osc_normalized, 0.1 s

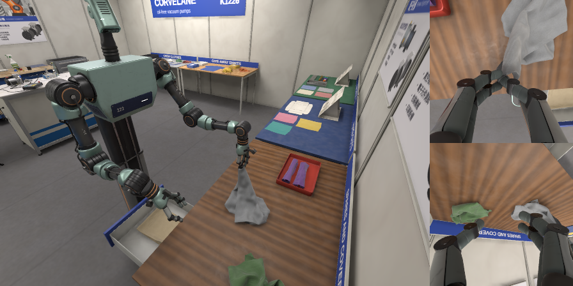R 525 -159 1022, 51 36 -78, -58 82 0, 59, tips 0 -39 146, 12 38 147, -12 37 147. L 591 297 994, 6 0 -100, -14 -99 -1, 0, tips 0 6 144, 12 -6 146, -12 -5 145. Base. Camera 950 -513 1716, -47 69 -55, 83 56 -2

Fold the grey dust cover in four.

[0.000, 0.000, 0.000, 0.000, 0.000, 0.000, 0.06, 0.000, 0.000, 0.000, 0.000, 0.000, 0.000, 0.000, 0.000, 0.000, -0.026, 0.062, -0.058, -0.005, 0.016, -0.001, 1.00, 0.000, 0.000, 0.000, 0.000, 0.000, 0.000, 0.000, 0.000, 0.000, 0.000, 0.000, 0.000]
